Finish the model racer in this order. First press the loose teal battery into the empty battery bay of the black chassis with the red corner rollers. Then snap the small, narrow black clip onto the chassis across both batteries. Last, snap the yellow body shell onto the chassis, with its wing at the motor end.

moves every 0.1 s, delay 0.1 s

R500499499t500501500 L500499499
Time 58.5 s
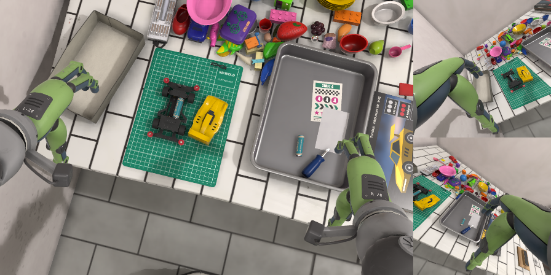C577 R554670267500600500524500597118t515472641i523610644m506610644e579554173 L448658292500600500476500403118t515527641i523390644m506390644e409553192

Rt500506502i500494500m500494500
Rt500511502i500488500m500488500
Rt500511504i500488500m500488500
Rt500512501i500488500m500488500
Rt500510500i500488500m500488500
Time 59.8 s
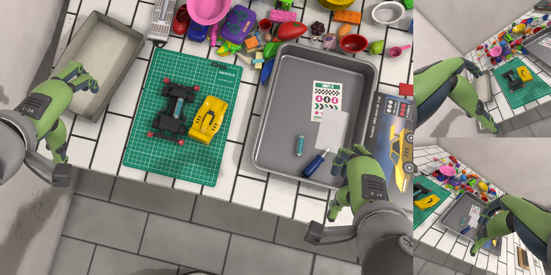C577 R554670267500600500524500597056t515498645i523569644m506570644e579554173 L448658292500600500476500403118t515527641i523390644m506390644e409553192

Rt500512501i500496500m500496500
Rt500512501
Rt500507500i500499500m500499500
Rt500509501i499493498m500496499
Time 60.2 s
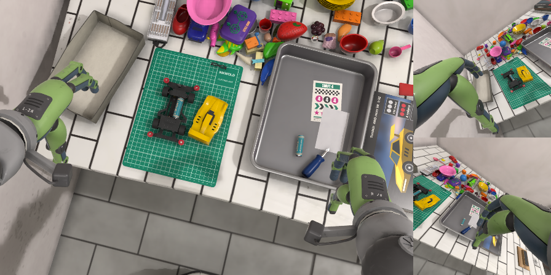C577 R554670267500600500524500597035t515513646i523562644m506563644e579554173 L448658292500600500476500403118t515527641i523390644m506390644e409553192

Rt499502500i500499500m500499500
Rt500505500i500498499m500498499
Rt500501500i501504501m500502501
Rt500501500
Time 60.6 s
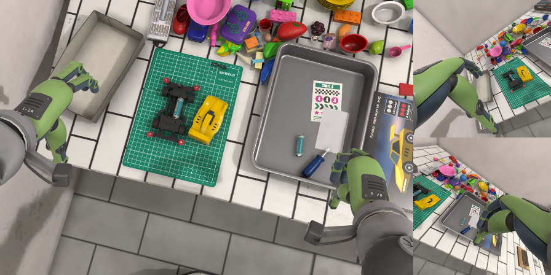C577 R554670267500600500524500597025t515520647i523559643m506560643e579554173 L448658292500600500476500403118t515527641i523390644m506390644e409553192

Ri500502501
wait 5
R501499498
hold
hold
R500499499
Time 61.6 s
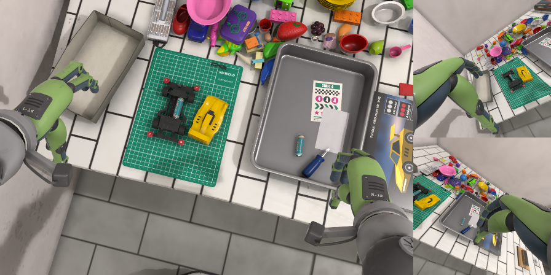C577 R554670267500600500524500597027t515520647i523562644m506562644e579554173 L448658292500600500476500403118t515527641i523390644m506390644e409553192

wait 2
R500499500
R499499503501499500500
R498499509502496500500
R496500518503492500500
R493501529505487500500
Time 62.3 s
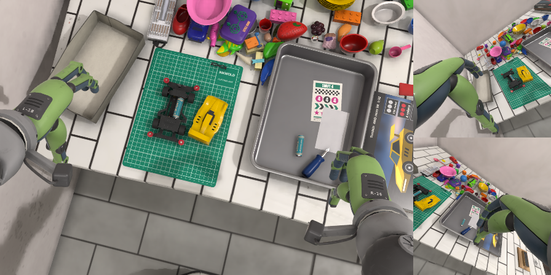C577 R554669268500600501523500597027t515520647i523562644m506562644e579554174 L448658292500600500476500403118t515527641i523390644m506390644e409553192

R490502538507483500500
R487503545508478500500
R486506548508474500500e495516533
R485509550508470499500e495520538
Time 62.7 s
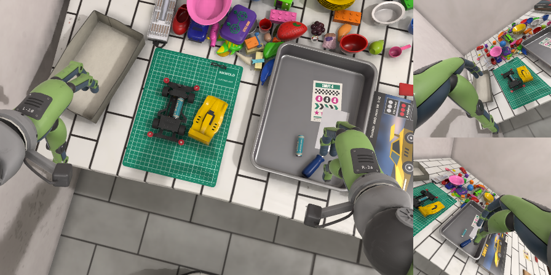C577 R551670280499600507505493600027t515520647i523562644m506562644e578557181 L448658292500600500476500403118t515527641i523390644m506390644e409553192

R484514547507466498500
R485519543506463496500e497527542
R487525536505461496500e500532543
R492531528503460495500e506536543
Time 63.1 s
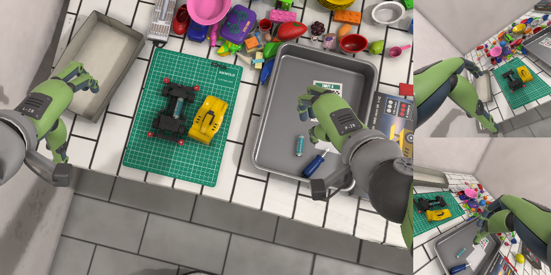C577 R545675297498599514468486594027t515520647i523562644m506562644e574564194 L448658292500600500476500403118t515527641i523390644m506390644e409553192

R497537518500460494500e504538541
R502541509498461493500
R508544500495463493500
R512544494493466493500
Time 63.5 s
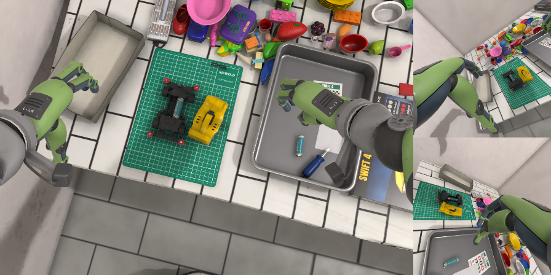C577 R543687305498599514428489569027t515520647i523562644m506562644e575576208 L448658292500600500476500403118t515527641i523390644m506390644e409553192

R516542489492469493500
R518538487492473493500
R519533486492477494500e502529520
R517526487493481495500e502525516
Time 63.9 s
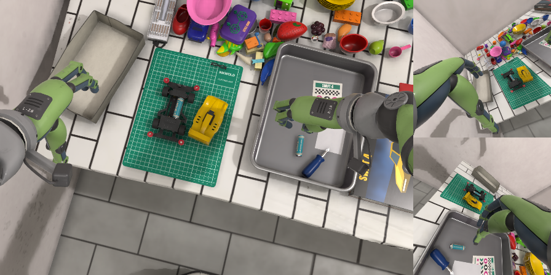C577 R548702302503600506407500537027t515520647i523562644m506562644e575588218 L448658292500600500476500403118t515527641i523390644m506390644e409553191

R513519490494486496500e502519511
R509511493496491497500
R504505496
hold
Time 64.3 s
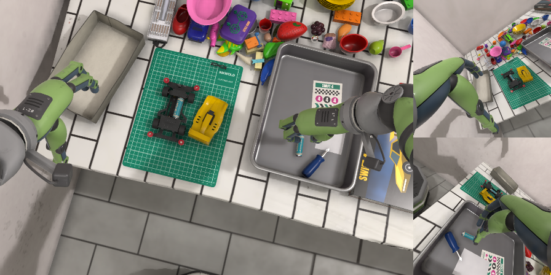C577 R553710298507600499402507519027t515520647i523562644m506562644e576595222 L448658292500600500476500403118t515527641i523390644m506390644e409553191

R501500499
hold
hold
R500510499
R500521499
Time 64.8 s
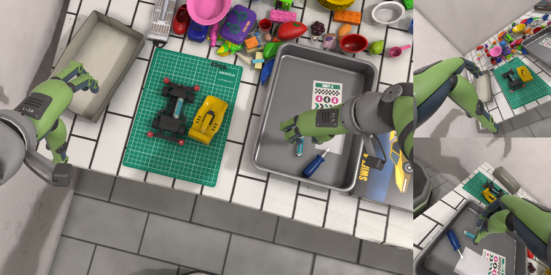C577 R554710298508600499402508517027t515520647i523562644m506562644e576595222 L448658292500600500476500403118t515527641i523390644m506390644e409553191

R500528499
R500527500
R500522499
R500516499
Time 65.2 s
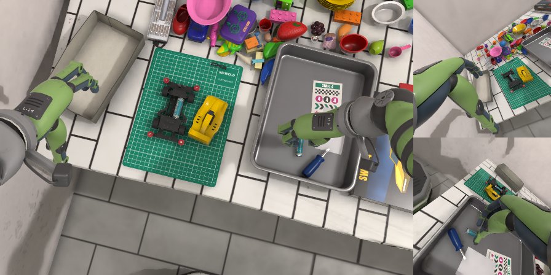C577 R554718298508600498402508517027t515520647i523562644m506562644e576600225 L448658292500600500476500403118t515527641i523390644m506390644e409553192

R500509499
hold
hold
hold
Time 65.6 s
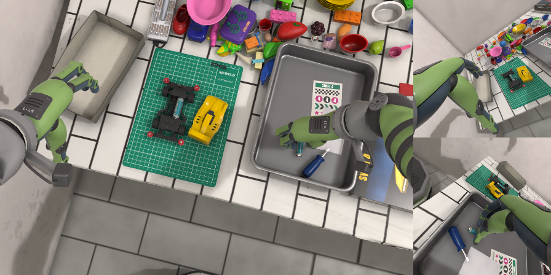C577 R554722298508600499402508517027t515520647i523562644m506562644e577603226 L448658292500600500476500403118t515527641i523390644m506390644e409553191

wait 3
R499506500500498500500
R498512500500497500500
R497516500500496500500
R497514500500497500500
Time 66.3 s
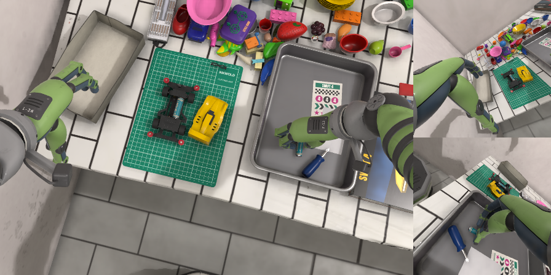C577 R553725298508600499401508515027t515520647i523562644m506562644e577604227 L448658292500600500476500403118t515527641i523390644m506390644e409553191

R498508500
hold
hold
Rt500502500i500497500m500496500
Rt500504500i500495500m500494500
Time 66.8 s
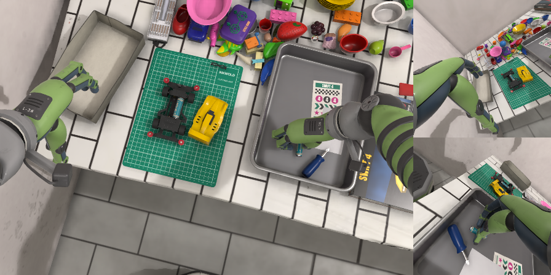C577 R553728298508600499401508513027t515520647i523561644m506562644e577608228 L448658292500600500476500403118t515527641i523390644m506390644e409553191

Rt500504500i500495500
Rt500504499i500495500m500494499
Rt500504499i500495500m500494499
Rt500505500i500495500m500495500
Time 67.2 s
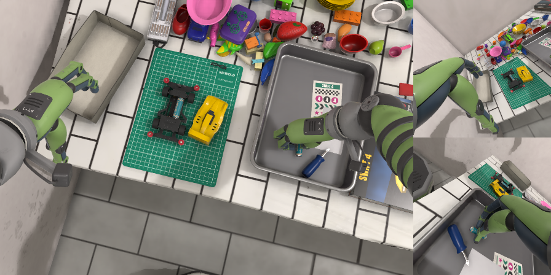C577 R553728298508600499401508513017t515524647i523556644m506556644e577608228 L448658292500600500476500403118t515527641i523390644m506390644e409553192

Rt500501500i500499500m501500500
Rt500504500i500498499m500499499
Rt500506500i499498499
hold
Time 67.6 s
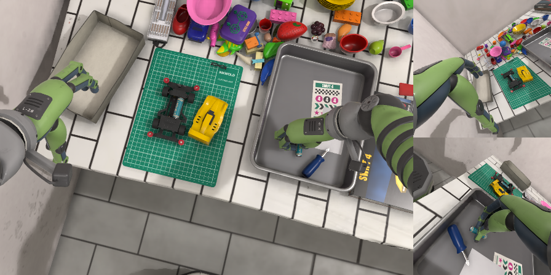C577 R553728298508600499401508513013t515526646i523554644m507553644e577608228 L448658292500600500476500403118t515527641i523390644m506390644e409553192

Rm500498499
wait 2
R500489499
R500477499
R497460501e493476491
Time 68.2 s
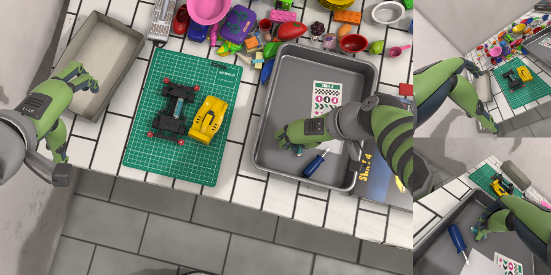C577 R553728298508600499401508513012t515527646i523554644m506553644e577607228 L448658292500600500476500403118t515527641i523390644m506390644e409553192

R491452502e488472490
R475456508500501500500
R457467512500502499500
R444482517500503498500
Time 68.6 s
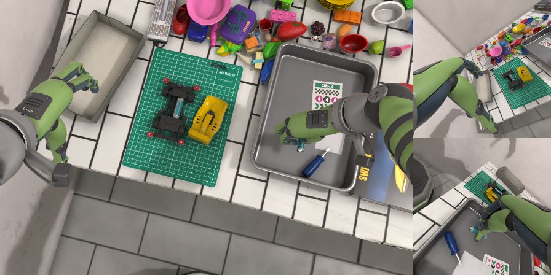C577 R550714299508600499401508513012t515527646i523554644m506553644e574598225 L448658292500600500476500403118t515527641i523390644m506390644e409553192

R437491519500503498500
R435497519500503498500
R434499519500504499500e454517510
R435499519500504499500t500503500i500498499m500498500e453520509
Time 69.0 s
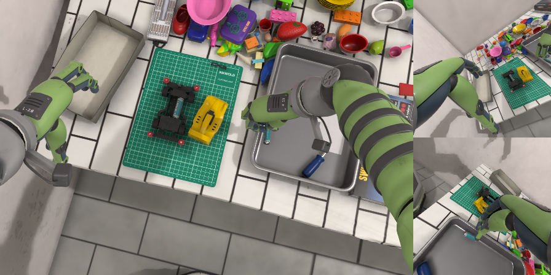C577 R530709305510599498402510517006t515531646i522552643m506552643e561599227 L448658292500600500476500403118t515527641i523390644m506390644e409553192

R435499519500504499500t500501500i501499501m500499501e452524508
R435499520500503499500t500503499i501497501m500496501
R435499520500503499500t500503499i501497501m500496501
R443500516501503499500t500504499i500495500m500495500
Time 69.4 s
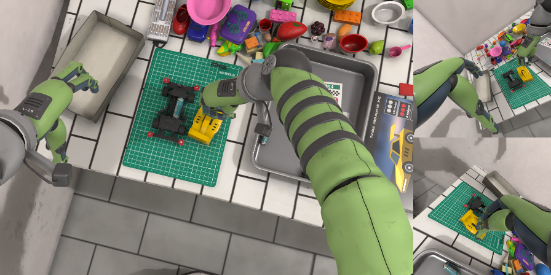C577 R508709312512599497403512521002t515533646i523550644m506550644e545607230 L448658292500600500476500403118t515527641i523390644m506390644e409553191

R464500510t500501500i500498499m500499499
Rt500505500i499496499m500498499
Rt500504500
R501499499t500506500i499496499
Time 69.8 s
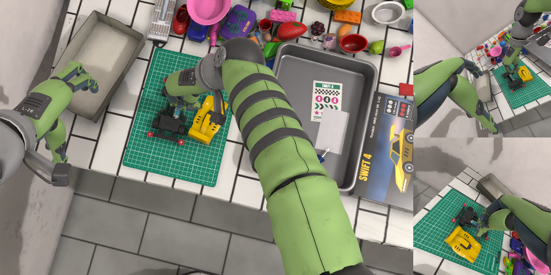C577 R493709317513599497404513524000t515535646i523547644m506547643e535615231 L448658292500600500476500403118t515527641i523390644m506390644e409553191

R504499498t500503500i499497499
R517499495t500501500i500499499m500500499
R532500492500501501500t500498500i500502500m500502500
R549500488501501502500t500494500i500506500m500506500
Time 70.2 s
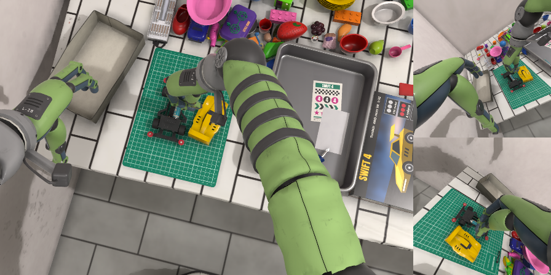C577 R494710316512599497404513523000t515536646i523546644m506546644e536614231 L448658292500600500476500403118t515527641i523390644m506390644e409553191

R559500485501501503500t500496500i500503500m500504500
R566500483501501503500t500493501i500507500m500507500
R568501482500501503500t500497500i500502500m500502500e548480493
R568501482500501503500t500493500i500506500m500506500e547483492
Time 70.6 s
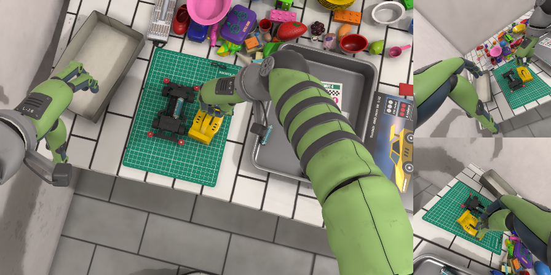C577 R512710312510599498404510525005t515531646i523551644m506552643e549605230 L448658292500600500476500403118t515527641i523390644m506390644e409553191

R566501483500501503500t500497500i500503500m500503500e545487492
R562501484500501503500t500494500i500506500m500506500e543491492
R556501485500501503500t500497500i500502500m500502500e538494492
R548501487t500495500i500504500m500504500
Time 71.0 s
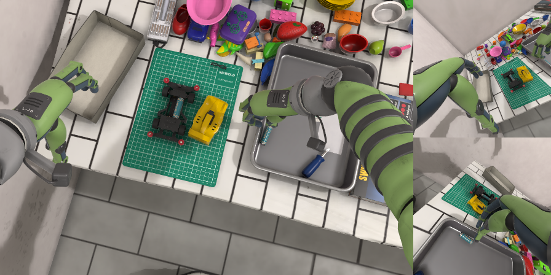C577 R535711307506600499404506526016t515526646i523557644m506557643e565600227 L448658292500600500476500403118t515527641i523390644m506390644e409553191

R540500490501501502500
R532500492t500496500i500503500m500503500
R525499494
R515499495
